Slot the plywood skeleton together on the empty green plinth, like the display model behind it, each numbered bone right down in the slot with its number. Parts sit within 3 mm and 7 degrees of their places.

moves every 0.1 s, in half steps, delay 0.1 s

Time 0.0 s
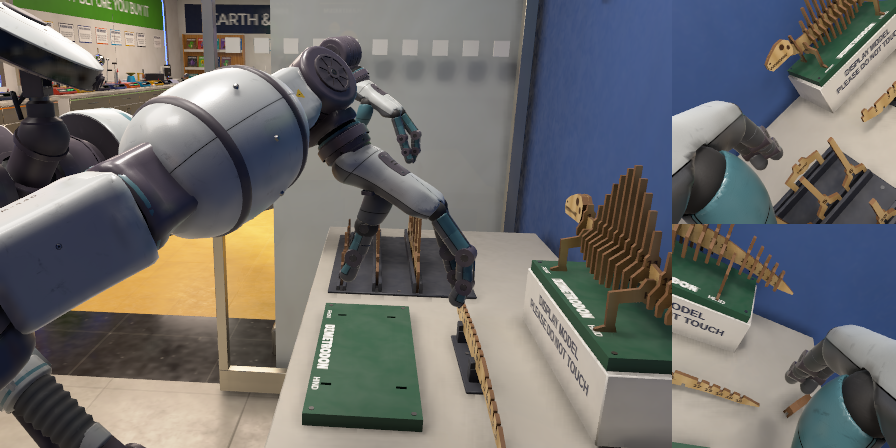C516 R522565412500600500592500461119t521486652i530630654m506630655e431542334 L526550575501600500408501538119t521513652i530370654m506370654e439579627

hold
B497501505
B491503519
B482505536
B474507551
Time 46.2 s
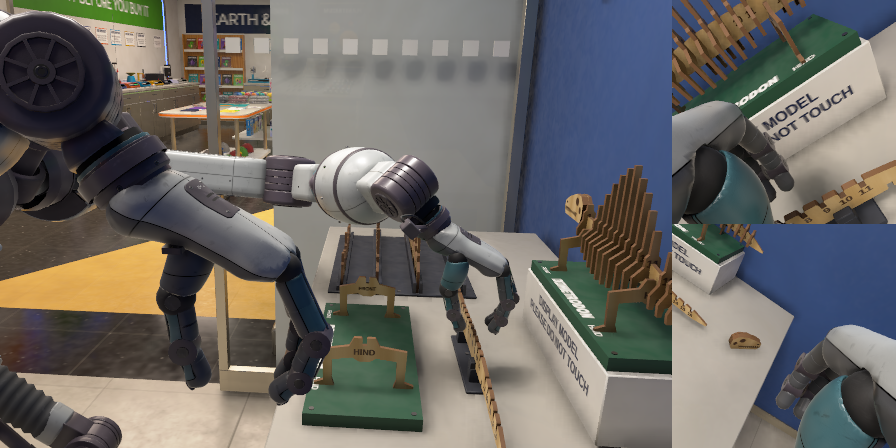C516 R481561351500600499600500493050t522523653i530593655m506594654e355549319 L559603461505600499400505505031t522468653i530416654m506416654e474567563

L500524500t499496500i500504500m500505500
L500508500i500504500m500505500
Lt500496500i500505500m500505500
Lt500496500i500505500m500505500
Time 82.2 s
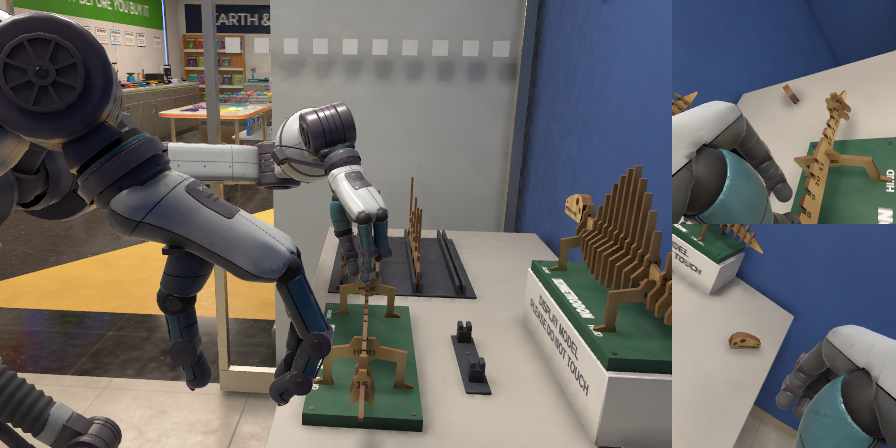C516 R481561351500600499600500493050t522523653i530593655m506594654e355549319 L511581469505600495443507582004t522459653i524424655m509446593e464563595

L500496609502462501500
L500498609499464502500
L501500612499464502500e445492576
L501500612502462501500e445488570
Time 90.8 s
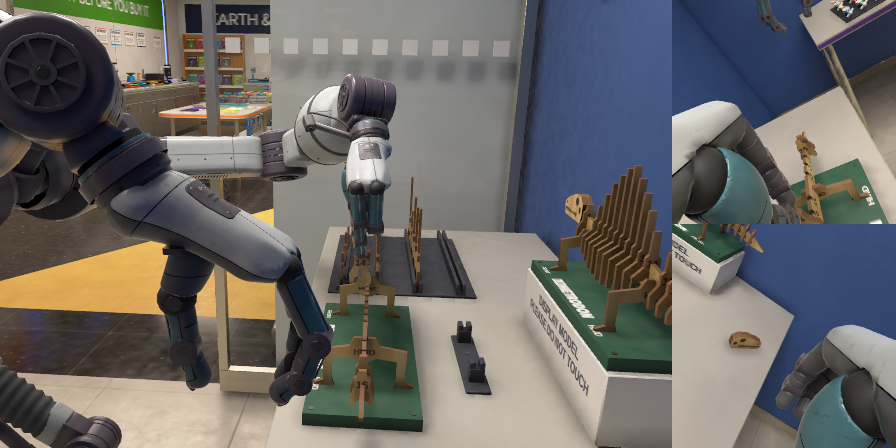C516 R481561351500600499600500493050t522523653i530593655m506594654e355549319 L511569458500600492489508599000t521453654i525432656m509444579e469555585

L498522394e523498418
L499526397
L500534406
L501544422
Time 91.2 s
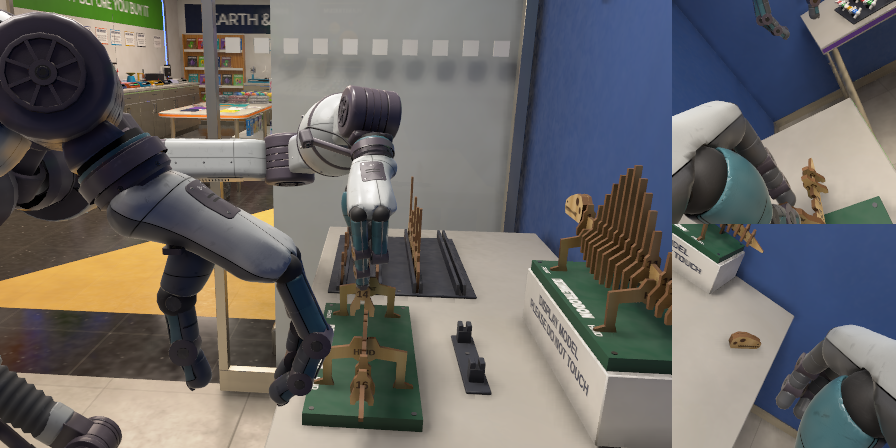C516 R481561351500600499600500493050t522523653i530593655m506594654e355549319 L511573435500600492489508599000t521453654i525432656m509444579e474555566

L500546450
L501538477e501514487
L502526495
L502514501
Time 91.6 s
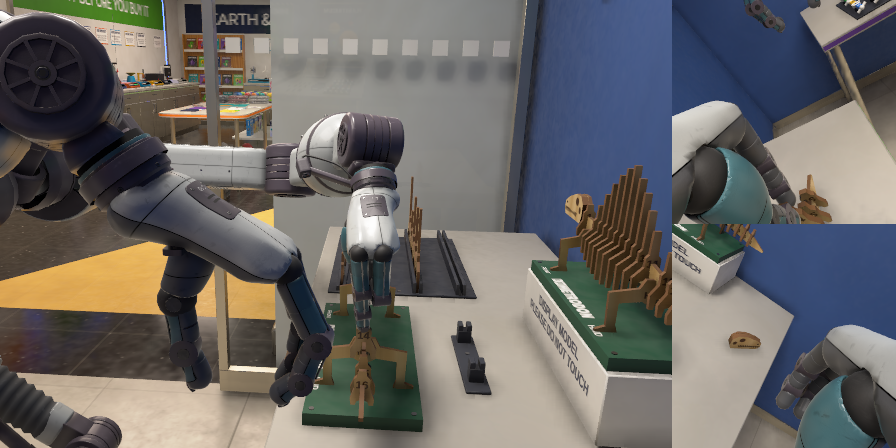C516 R481561351500600499600500493050t522523653i530593655m506594654e355550319 L511581423500600492489508599000t521453654i525432656m509444579e475558556

hold
hold
hold
hold
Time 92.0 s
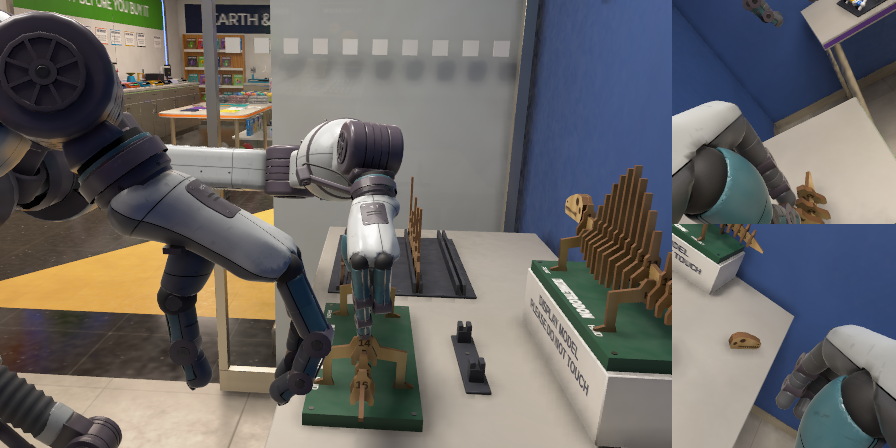C516 R481561351500600499600500493050t522523653i530593655m506594654e355550319 L511583422501600491489509599000t521453654i525432656m509444579e475559557

L499504502
L498508504498498499500
L499514502
L497518501
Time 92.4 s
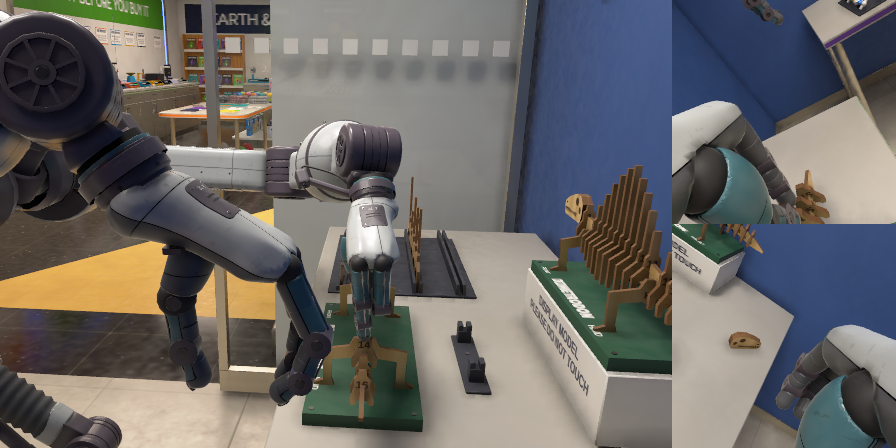C516 R481561351500600499600500493050t522523653i530593655m506594654e355550319 L511584423501600491488509599000t521453654i525432656m509444579e475560557

L498518499
L500516500
L501514498
L500512500
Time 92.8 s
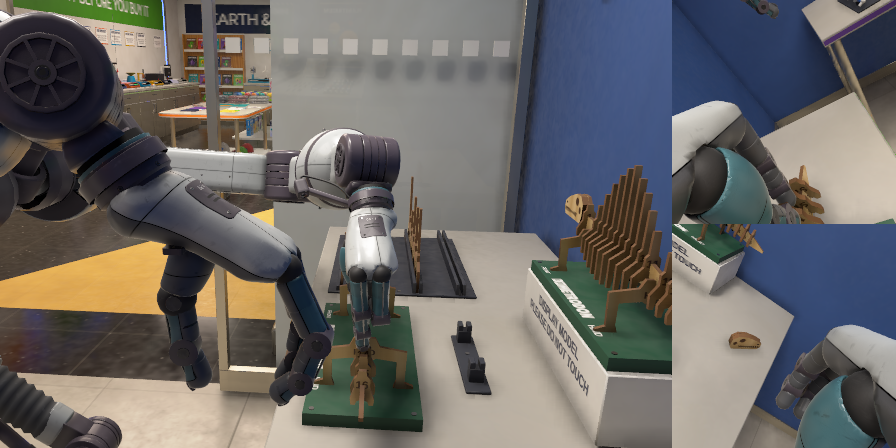C516 R481561351500600499600500493050t522523653i530593655m506594654e355550319 L511588423501600491488509599000t521453654i525432656m509444579e475562558

hold
L500502500
hold
Lt504490497
Lt503493498i501508498
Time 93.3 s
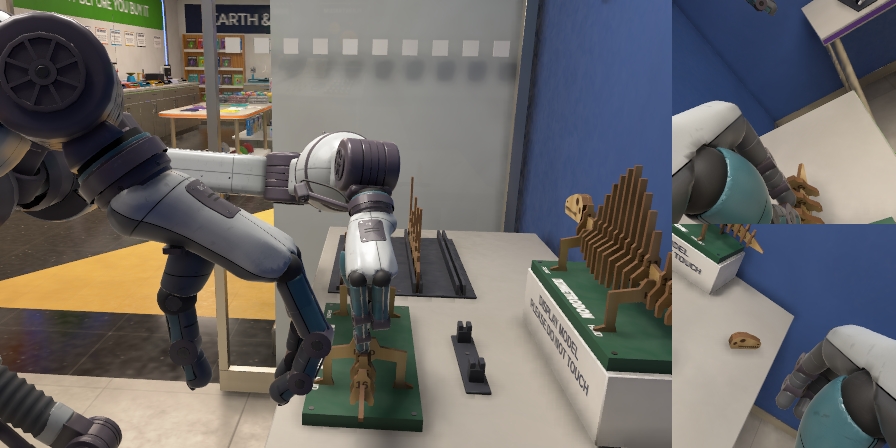C516 R481561351500600499600500493050t522523653i530593655m506594654e355550319 L511589423501600491488510599000t521453654i525432656m509444579e475563558

Lt501497499i500503499
L501500503t499500500i500500499
Lt499500500i500499500
Lt500499499i500496500
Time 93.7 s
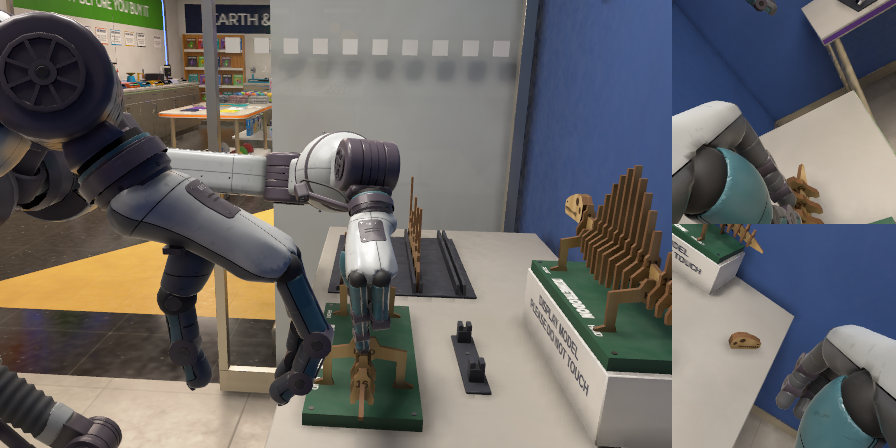C516 R481561351500600499600500493050t522523653i530593655m506594654e355550319 L511589423501600491488509599000t522455654i525433656m509444579e475563558

L499500502t500499499
Lt500501499i499492500
L500498504t501505499i498484500m500501504
L500496504i497484499m500500507
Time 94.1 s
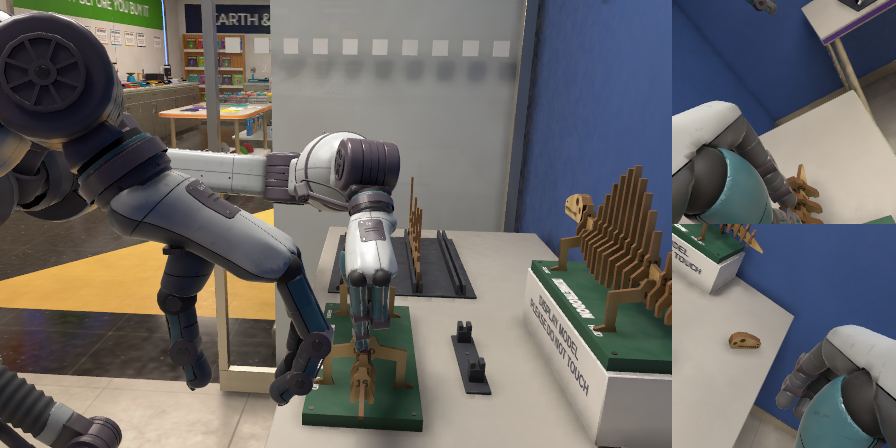C516 R481561351500600499600500493050t522523653i530593655m506594654e355550319 L511589423501600491488510599000t521457654i525432656m509444579e475563559

L501496503t500503500i499495499m500500507
L502492501t499500500i500503499m500503506
L500476500i501506500m500502505
L500462504t500499500m500501505
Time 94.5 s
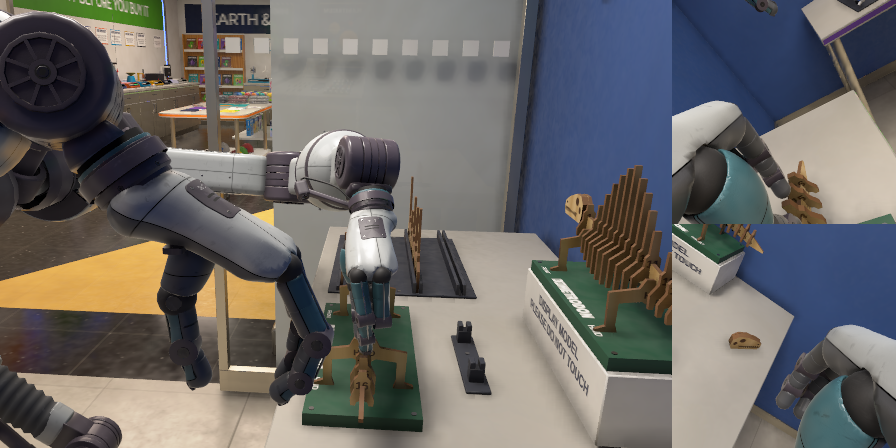C516 R481561351500600499600500493050t522523653i530593655m506594654e355550319 L511588424501600491488509599007t521461653i523421655m509445586e475563559

L499462528500498500500e499476523
L498472554500492500500m500499503e493480551
L497484582499482502500e485490579
L494492598499472502500e478490600
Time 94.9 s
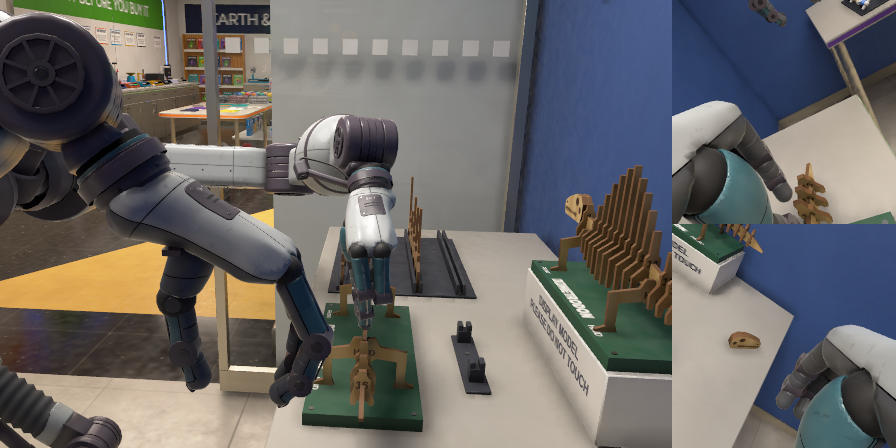C516 R481561351500600500600500493050t522523653i530593655m506594654e355549319 L511581429502600491485509598004t521460653i524424655m509446591e474559564

L495496602502466501500
L496498599502464501500
L495500596501462503500
L495504596501462503500
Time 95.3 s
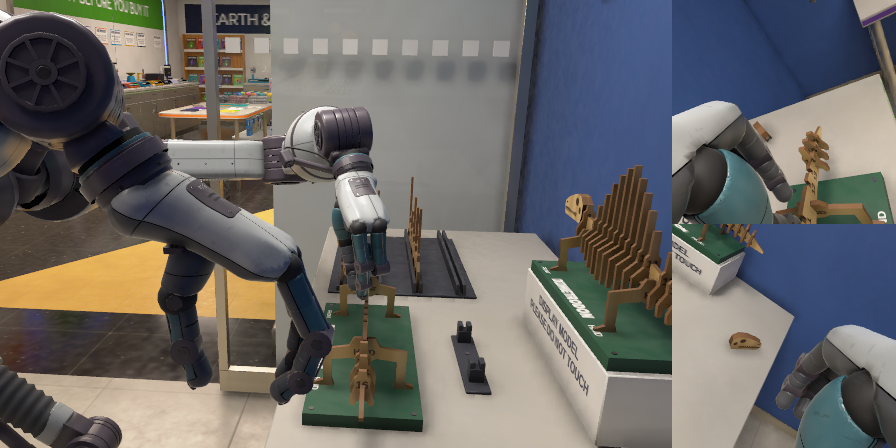C516 R481561351500600499600500493050t522523653i530593655m506594654e355549319 L510580451503600491462509592004t521460653i524424655m509446593e469557586

L497502597502464501500e461488585
L497502597502464501500e458486580
L495504596502462501500e456490575
L495506596502462501500e454492570
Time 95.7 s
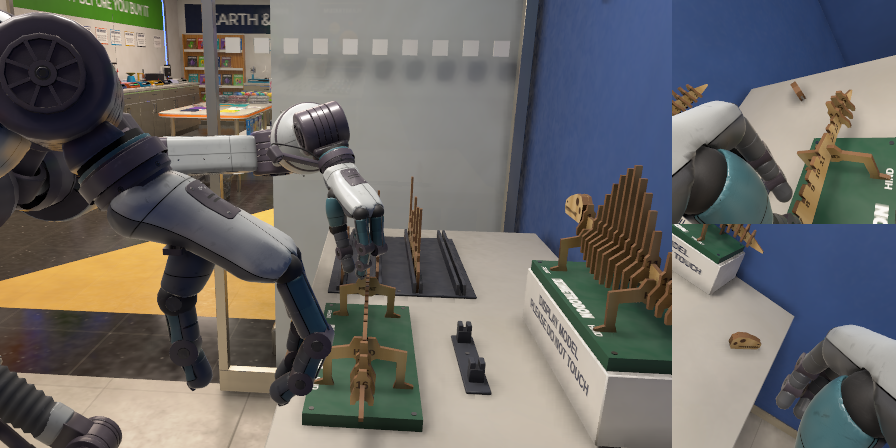C516 R481561351500600499600500493050t522523653i530593655m506594654e355550319 L509580472505600492438509578004t521460653i524424655m509446593e460555604

L495506596502464501500
L494506598502464501500
L496508599502462501500
L497506597502462501500e452492555
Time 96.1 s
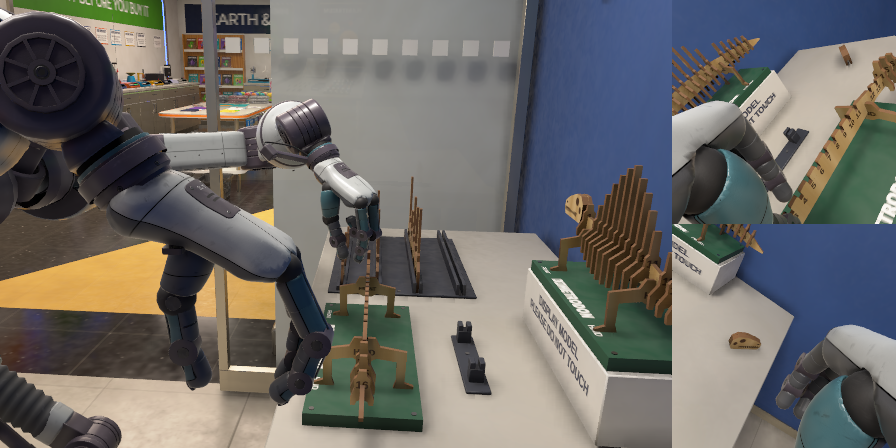C516 R481561351500600499600500493050t522523653i530593655m506594654e355549319 L507582493506600494419508558004t521460653i524424655m509446593e449555619

L498506595504462502500e453490552
L496508594504464502500e452494549
L495510596502464501500e449498547
L497512597502462501500e450500544
